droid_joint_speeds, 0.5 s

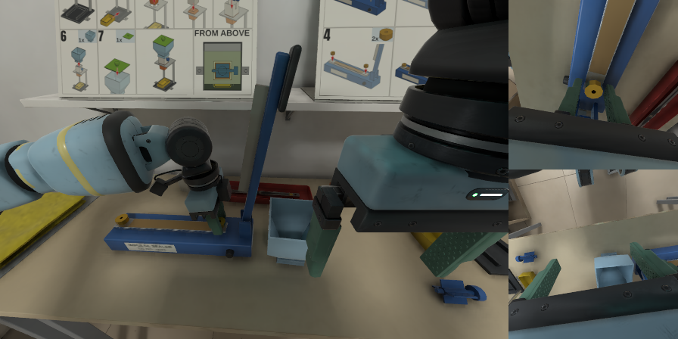R joints 157 35 -76 122 -53 101 -86, 345 -119 988, 0 0 -100, 0 100 0, 110. L joints 136 29 -90 100 100 -86 -20, 525 83 829, 0 -13 -99, 100 -2 1, 36. Torso joints 234. Base. Camera 255 0 1153, 84 0 -54, 0 -100 0

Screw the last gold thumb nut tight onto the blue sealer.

[0.00, 0.00, 0.00, 0.00, 0.00, 0.00, 0.00, 0.00, 0.09, 0.01, -0.13, 0.00, 0.08, 0.10, 1.98, 0.68, 0.002, 0.000, 0.000, 0.000]
